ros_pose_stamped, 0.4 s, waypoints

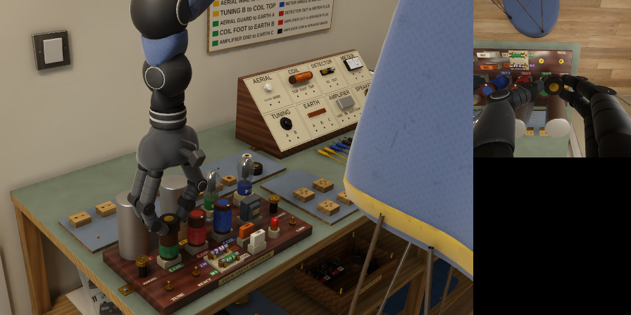R 487 196 153, -2 1 -100, 4 100 1, 27, tips 0 -24 175, 15 26 178, -15 24 178. Base. Camera -166 665 670, 65 -62 -44, -68 -73 4
pose: {position: {x: 0.4868, y: 0.1961, z: 0.1525}, orientation: {x: -0.020, y: -1.000, z: -0.006, w: 0.009}}
gripper: {position: 0.0266}
thumb: {thumb_x: 0.0000, thumb_y: -0.0244, thumb_z: 0.1753}
index: {index_x: 0.0152, index_y: 0.0256, index_z: 0.1779}
middle: {middle_x: -0.0152, middle_y: 0.0238, middle_z: 0.1777}
base: {forward: 0.0000, left: 0.0000, turn_left: 0.000}

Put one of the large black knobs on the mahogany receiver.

pose: {position: {x: 0.4563, y: 0.2228, z: 0.0852}, orientation: {x: -0.003, y: -1.000, z: -0.011, w: 0.010}}
gripper: {position: 0.0124}
thumb: {thumb_x: 0.0000, thumb_y: 0.0096, thumb_z: 0.1583}
index: {index_x: 0.0152, index_y: -0.0054, index_z: 0.1648}
middle: {middle_x: -0.0152, middle_y: -0.0054, middle_z: 0.1653}
base: {forward: 0.0000, left: 0.0001, turn_left: 0.001}
